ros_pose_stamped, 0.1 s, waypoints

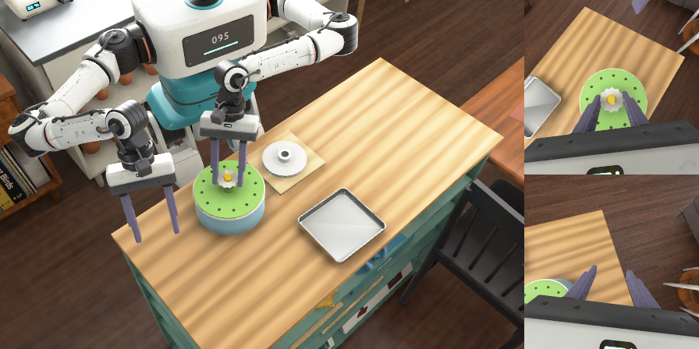R 528 -357 173, 40 -11 -91, -25 -97 0, 70. L 448 -146 119, 34 -26 -90, -61 -79 0, 50. Base. Camera 1092 -428 1078, -51 30 -80, 50 86 0
right_pose: {position: {x: 0.5277, y: -0.3567, z: 0.1726}, orientation: {x: 0.970, y: -0.123, z: 0.210, w: 0.029}}
right_gripper: {position: 0.0697}
left_pose: {position: {x: 0.4481, y: -0.1458, z: 0.1190}, orientation: {x: 0.923, y: -0.317, z: 0.206, w: 0.071}}
left_gripper: {position: 0.0502}
base: {forward: 0.0000, left: 0.0000, turn_left: 0.000}

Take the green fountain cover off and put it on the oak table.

right_pose: {position: {x: 0.5151, y: -0.3333, z: 0.1705}, orientation: {x: 0.970, y: -0.119, z: 0.210, w: 0.028}}
left_pose: {position: {x: 0.4469, y: -0.1145, z: 0.1510}, orientation: {x: 0.923, y: -0.317, z: 0.206, w: 0.071}}
left_gripper: {position: 0.0402}
base: {forward: 0.0001, left: -0.0001, turn_left: 0.000}
